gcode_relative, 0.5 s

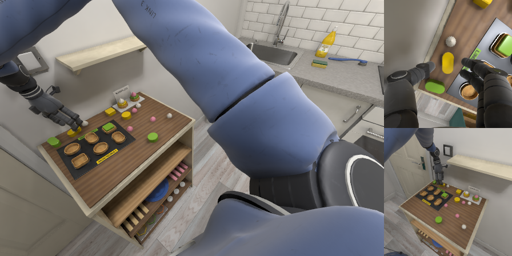R 876 58 72, 8 -13 -99, -81 -58 1, 59, tips 0 -42 177, 15 40 178, -15 40 178. Base. Camera 121 -53 565, 54 -45 -71, -64 -77 0

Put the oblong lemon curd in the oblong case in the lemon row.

G91 G1 X1.5 Y-0.4 Z-3.9 A-0.2 B-0.4 C0.9 S59.3
